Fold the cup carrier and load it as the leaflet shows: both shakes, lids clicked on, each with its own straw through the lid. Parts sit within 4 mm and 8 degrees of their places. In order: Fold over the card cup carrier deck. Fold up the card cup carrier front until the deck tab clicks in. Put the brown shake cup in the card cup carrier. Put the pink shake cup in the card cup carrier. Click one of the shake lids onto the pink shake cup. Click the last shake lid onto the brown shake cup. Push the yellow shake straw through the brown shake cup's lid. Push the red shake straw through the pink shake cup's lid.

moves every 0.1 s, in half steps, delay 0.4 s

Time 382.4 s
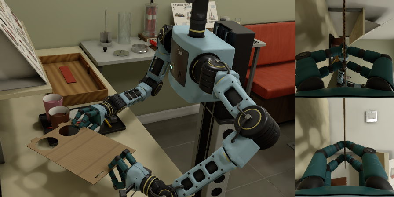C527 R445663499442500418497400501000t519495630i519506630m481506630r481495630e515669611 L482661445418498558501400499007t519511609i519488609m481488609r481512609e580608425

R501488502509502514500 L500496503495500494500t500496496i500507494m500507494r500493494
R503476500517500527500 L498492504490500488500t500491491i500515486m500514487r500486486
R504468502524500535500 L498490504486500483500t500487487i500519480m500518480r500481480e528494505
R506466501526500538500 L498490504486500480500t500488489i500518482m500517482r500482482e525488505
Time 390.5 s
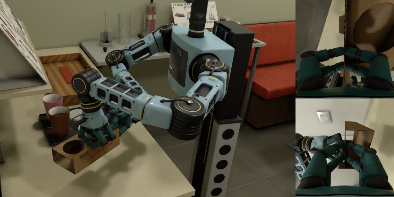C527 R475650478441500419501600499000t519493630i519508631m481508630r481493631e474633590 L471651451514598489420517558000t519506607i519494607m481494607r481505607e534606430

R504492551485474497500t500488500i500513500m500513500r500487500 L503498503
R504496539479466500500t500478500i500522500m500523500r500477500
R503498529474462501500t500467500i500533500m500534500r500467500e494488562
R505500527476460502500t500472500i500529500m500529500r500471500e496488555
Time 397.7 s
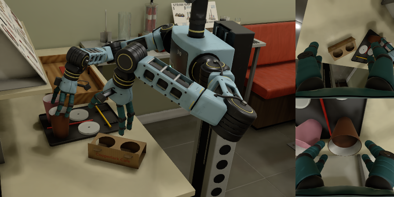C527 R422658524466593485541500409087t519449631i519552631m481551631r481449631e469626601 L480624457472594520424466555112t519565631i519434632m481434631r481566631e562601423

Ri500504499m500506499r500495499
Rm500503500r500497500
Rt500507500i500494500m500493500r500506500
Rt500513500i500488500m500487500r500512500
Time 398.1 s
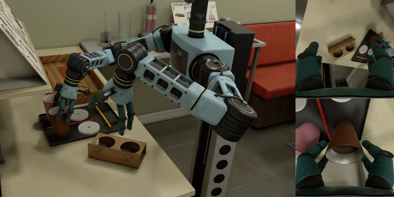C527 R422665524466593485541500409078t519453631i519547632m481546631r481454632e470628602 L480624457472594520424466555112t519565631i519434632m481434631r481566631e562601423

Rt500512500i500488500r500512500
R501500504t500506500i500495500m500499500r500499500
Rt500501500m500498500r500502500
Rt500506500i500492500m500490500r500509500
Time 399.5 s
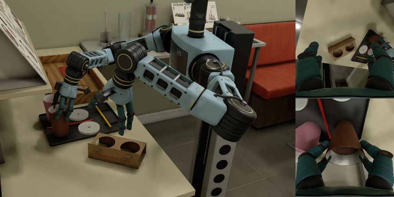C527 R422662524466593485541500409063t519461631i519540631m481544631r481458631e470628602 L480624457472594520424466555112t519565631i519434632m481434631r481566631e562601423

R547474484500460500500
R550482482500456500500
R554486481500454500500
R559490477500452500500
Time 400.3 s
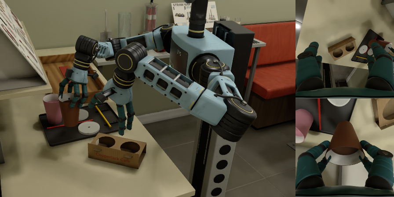C527 R436647518473593474571501429063t519461631i519540631m481544631r481458631e468622602 L480624457472594520424466555112t519565631i519434632m481434631r481566631e562601423

R560490476500454500500
R560490476500454500500
R562490477500454500500
R562490477499454498500
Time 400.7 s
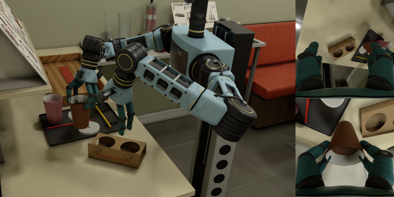C527 R446646514481593468586500450063t519461631i519540631m481544631r481458631e468623602 L480624457472594520424466555112t519565631i519434632m481434631r481566631e562601423

R560492478499454498500
R560492476499454498500
R560490476500454500500
R560490476500454500500
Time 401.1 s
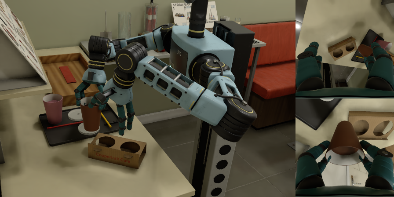C527 R458644508492593464598501480063t519461631i519540631m481544631r481458631e469623599 L480624457472594520424466555112t519565631i519434632m481434631r481566631e562601423

R562490477500454500500
R562490477500454500500
R560490476500454500500
R558490475499454498500
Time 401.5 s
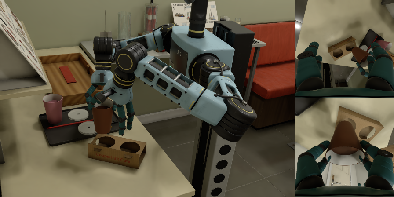C527 R469643503503593463600500509063t519461631i519540631m481544631r481458631e469623595 L480624457472594520424466555112t519565631i519434632m481434631r481566631e562601423

R556492477499454498500
R551494480497454500500
R548498483498456501500
R547504482500462500500
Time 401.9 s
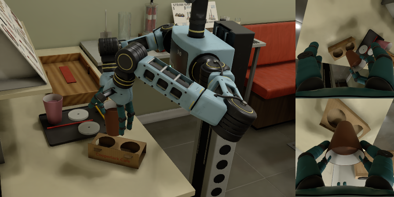C527 R480642498514593466593500537063t519461631i519540631m481544631r481458631e470621588 L480624457472594520424466555112t519565631i519434632m481434631r481566631e562601423

R546512483500470500500
R534528487
R520540496
R507532502
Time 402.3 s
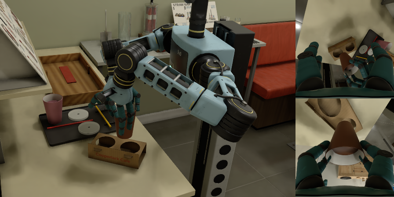C527 R489641494523593471578500562063t519461631i519540631m481544631r481458631e472620582 L480624457472594520424466555112t519565631i519434632m481434631r481566631e562601423

hold
hold
hold
hold
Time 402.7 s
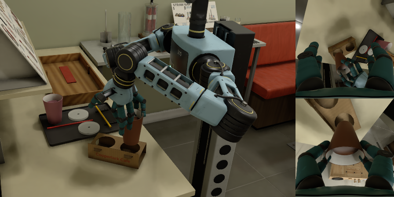C527 R495647492526593474572500570063t519461631i519540631m481544631r481458631e474622578 L480624457472594520424466555112t519565631i519434632m481434631r481566631e562601423

hold
R500522503
R500546503
R500564503
R498564504
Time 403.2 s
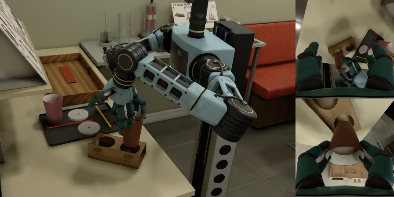C527 R495648492526593473572500570063t519461631i519540631m481544631r481458631e474623579 L480624457472594520424466555112t519565631i519434632m481434631r481566631e562601423

R498554504
R498544504
R500532503
R500526503t499508499i501487499m501485499r501514499
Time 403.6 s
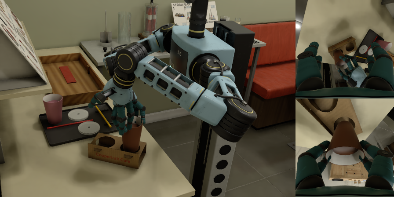C527 R495655492526593473572500570063t519461631i519540631m481544631r481458631e475626580 L480624457472594520424466555112t519565631i519434632m481434631r481566631e562601423

R503514503t500503500i500495500m500495500r500505500
R503506503t500499500i500501500m500501500r500499500
Rt500497500i500503500m500503500r500497500
Rt500495500i500505500m500505500r500495500
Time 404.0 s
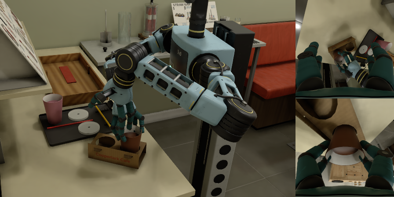C527 R494665492526593473572500570063t519461631i519540631m481544631r481458631e475630581 L480624457472594520424466555112t519565631i519434632m481434631r481566631e562601423

Rt500488500i500511500m500510500r500490500
Rt500490500i500508500m500506500r500492500
Rt500494500m500502500r500497500
Rt500499500
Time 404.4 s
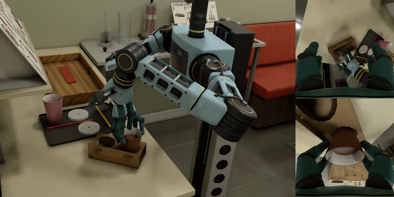C527 R494666492526593473572500570067t519459631i519542631m481546631r481456631e476630582 L480624457472594520424466555112t519565631i519434632m481434631r481566631e562601423

hold
hold
R500468503t500497500i500504500m500503500r500496500
R497438505
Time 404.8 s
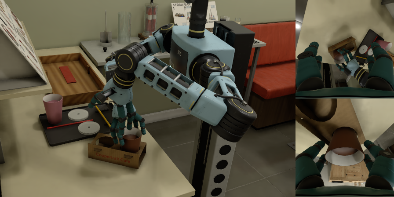C527 R494667492526593473572500570086t519448631i519551631m481552631r481448631e476630582 L480624457472594520424466555112t519565631i519434632m481434631r481566631e562601423

R484420516500502500500m500503500r500497500
R468422527500510500500t500498500i500503500m500503500r500498500e485474513
R448442541500522500500
R433466551500534500500
R421486558500542500500r500499500
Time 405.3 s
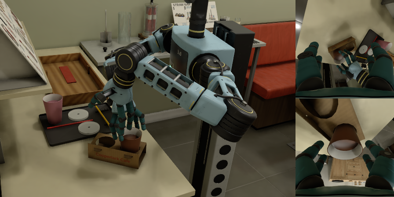C527 R493660492526593473572500569092t519446631i519554631m481554631r481446631e475628581 L480624457472594520424466555112t519565631i519434632m481434631r481566631e562601423

R412496563500544500500
R409500566500544500500
R409500568500544500500
R409500568500546500500
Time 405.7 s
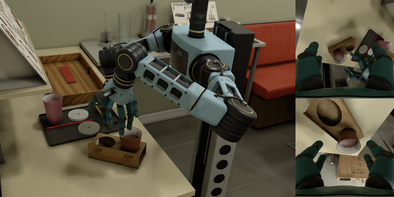C527 R483651499522593469582500558095t519444631i519556631m481556631r481445631e472625587 L480624457472594520424466555112t519565631i519434632m481434631r481566631e562601423

R407500570500546500500
R406500568501544502500
R406500568501544502500
R407500567501544502500
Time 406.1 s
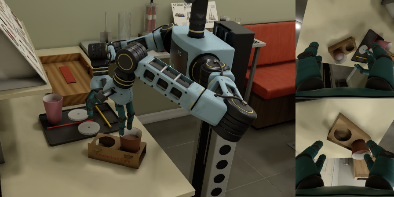C527 R467650511512592464594500533095t519444631i519556631m481556631r481444631e469626600 L480624457472594520424466555112t519565631i519434632m481434631r481566631e562601423

R407500567500546500500
R409500568500546500500
R409498568500546500500
R407498567501544502500
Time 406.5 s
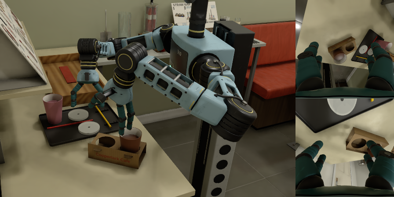C527 R449651523502592462600500505095t519444631i519556631m481556631r481444631e469625612 L480624457472594520424466555112t519565631i519434632m481434631r481566631e562601423

R407500567501544502500
R409500566501544502500
R413498565501544502500
R424498556500538500500
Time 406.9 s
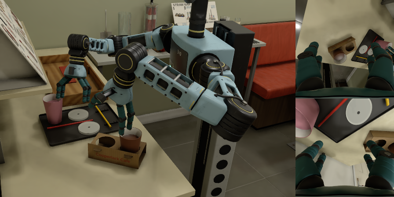C527 R432651535492593463597499477095t519444631i519556631m481556631r481444631e470624619 L480624457472594520424466555112t519565631i519434632m481434631r481566631e562601423

R438500544500530500500
R463500528500518503500
R485498513
hold
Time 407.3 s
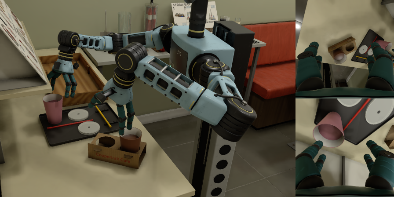C527 R415651546482593467587499451095t519444631i519556631m481556631r481444631e470622622 L480624457472594520424466555112t519565631i519434632m481434631r481566631e562601423

hold
R501500502500500500500
R501500502
hold
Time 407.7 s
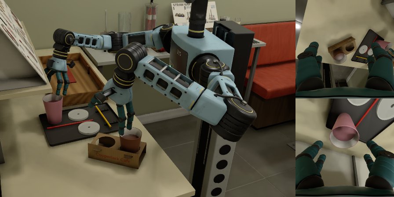C527 R408651551479593469582500442095t519444631i519556631m481556631r481444631e470621623 L480624457472594520424466555112t519565631i519434632m481434631r481566631e562601423

hold
hold
R503498500
hold
R503498500
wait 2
R503518503t500506500i500495500m500495500r500505500
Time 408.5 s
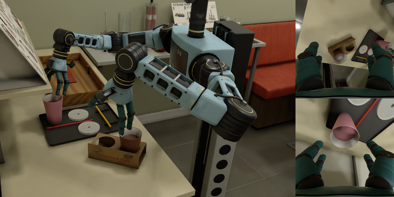C527 R408651551478593469582500442095t519444631i519556631m481556631r481444631e470621622 L480624457472594520424466555112t519565631i519434632m481434631r481566631e562601423

R503538503
R503550503m500495500
R503552503500502500500t500503500i500497500m500496500r500503500
R503544503t499500500m500498500
R503538503
R503530503t500499500
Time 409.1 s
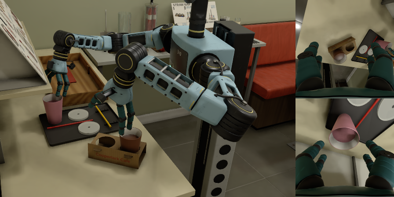C527 R408653551478593469582500442091t519447631i519554631m481554631r481446631e470622623 L480624457472594520424466555112t519565631i519434632m481434631r481566631e562601423

R503526503
R503516503
hold
hold
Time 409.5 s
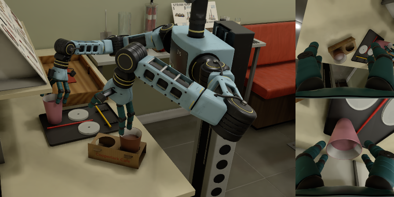C527 R408662551478593470581500442084t519451631i519551631m481550631r481449631e471625623 L480624457472594520424466555112t519565631i519434632m481434631r481566631e562601423

Rt500507500i500494500m500494500r500506500
Rt500513500i500488500m500488500r500512500
Rt500513500i500488500m500488500r500512500
Rt500505500i500490500m500495500r500504500
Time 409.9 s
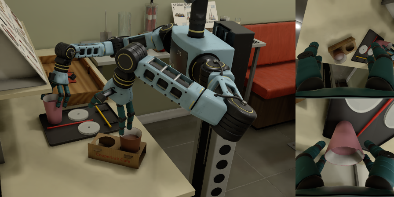C527 R408666551478593470581500442084t519450631i519550631m481550631r481450631e472627624 L480624457472594520424466555112t519565631i519434632m481434631r481566631e562601423

Rt500501500i500499500m500499500r500501500
Rt500505500i500493500m500491500r500508500
Rt500510499i500487499m500484499r500515499
Rt500513499i500482498m500480499r500520499
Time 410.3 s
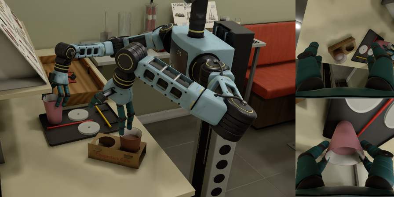C527 R408666551478593470581500442065t519460631i519541631m481543631r481456631e472627624 L480624457472594520424466555112t519565631i519434632m481434631r481566631e562601423

R503496503
R508482504
R514466507
R523442509
R535426510500498500500
R546424498500492500500
R554432484500484500500
R558450470500474500500
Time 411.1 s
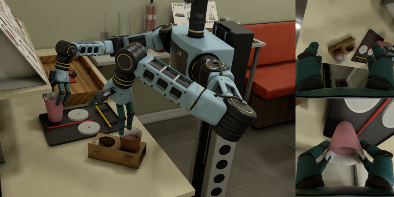C527 R410663552478593470581500442064t519460631i519540631m481543631r481457631e472626625 L480624457472594520424466555112t519565631i519434632m481434631r481566631e562601423

R556466461500464500500
R557478453499456498500
R559482446499454498500
R562486443500454500500
